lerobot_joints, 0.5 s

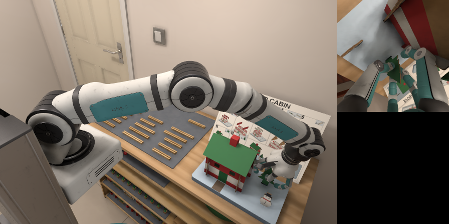R joints 56 69 54 17 65 -58, 495 -519 883, 15 25 -96, 98 -12 13, 2, tips 0 -6 144, 41 -13 147, 6 8 146, -6 8 146, -41 -13 147. Torso joints 760. Base. Camera -161 -499 1577, 67 45 -59, 55 -84 -1
{"j1.pos": 55.8, "j2.pos": 69.2, "j3.pos": 54.4, "j4.pos": 17.3, "j5.pos": 64.6, "j6.pos": -58.4, "grip.pos": 1, "thumb_x.pos": 0.0, "thumb_y.pos": -6.0, "thumb_z.pos": 144.3, "index_x.pos": 40.7, "index_y.pos": -13.3, "index_z.pos": 146.6, "middle_x.pos": 6.4, "middle_y.pos": 8.3, "middle_z.pos": 145.7, "ring_x.pos": -6.3, "ring_y.pos": 8.3, "ring_z.pos": 145.8, "little_x.pos": -40.7, "little_y.pos": -13.3, "little_z.pos": 146.6, "t1.pos": 759.7, "forward.pos": 0.0, "left.pos": 0.0, "turn_left.pos": 0.0}

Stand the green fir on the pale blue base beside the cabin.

{"j1.pos": 55.6, "j2.pos": 68.9, "j3.pos": 55.6, "j4.pos": 17.5, "j5.pos": 63.4, "j6.pos": -58.7, "grip.pos": 0, "thumb_x.pos": 0.0, "thumb_y.pos": 3.6, "thumb_z.pos": 138.1, "index_x.pos": 40.4, "index_y.pos": -13.3, "index_z.pos": 146.5, "middle_x.pos": 1.4, "middle_y.pos": 2.0, "middle_z.pos": 141.8, "ring_x.pos": -1.6, "ring_y.pos": 2.1, "ring_z.pos": 141.8, "little_x.pos": -40.4, "little_y.pos": -13.3, "little_z.pos": 146.5, "t1.pos": 759.6, "forward.pos": -0.2, "left.pos": 0.0, "turn_left.pos": 0.0}
